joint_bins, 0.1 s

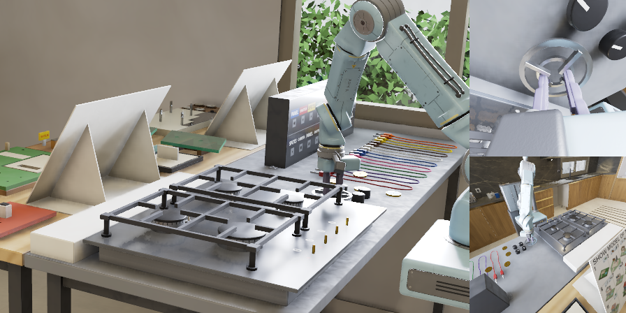R joints -3 39 -29 120 28 35 -19, 472 -146 43, -1 -1 -100, -69 -72 1, 23. Torso joints 516. Base. Camera -160 1706 585, 43 -87 -23, -89 -45 5

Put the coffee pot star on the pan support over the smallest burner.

117 120 120 127 117 139 137 2 128 128 128 128
